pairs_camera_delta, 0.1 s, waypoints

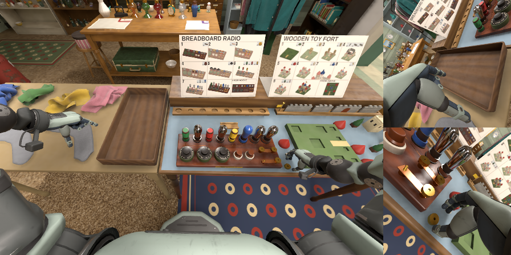R 433 156 628, -1 60 80, 1 -80 60, 37, tips 12 14 105, 20 64 105, 5 64 105, -9 34 55. L -376 22 505, 0 59 81, -52 69 -51, 61, tips 12 11 103, 13 -89 104, 5 -36 62, -9 -34 55. Base. Camera 1397, 1 -59 -80

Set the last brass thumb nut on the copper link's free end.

R: position x=+0 y=+8 z=+12 rotation rx=+0.3 ry=+0.5 rz=+0.8 grip=+1 thumb thumb_x=+0 thumb_y=+0 thumb_z=+0 index index_x=+0 index_y=+1 index_z=+0 middle middle_x=+0 middle_y=+0 middle_z=+0 ring ring_x=+0 ring_y=+0 ring_z=+0 | L: position x=-1 y=+0 z=+1 rotation rx=+0.0 ry=+0.5 rz=+0.3 grip=+1 thumb thumb_x=+0 thumb_y=+0 thumb_z=+0 index index_x=+0 index_y=-1 index_z=+0 middle middle_x=+0 middle_y=+0 middle_z=+0 ring ring_x=+0 ring_y=+0 ring_z=+0 | base forward=+1 left=+0 turn_left=+0.0
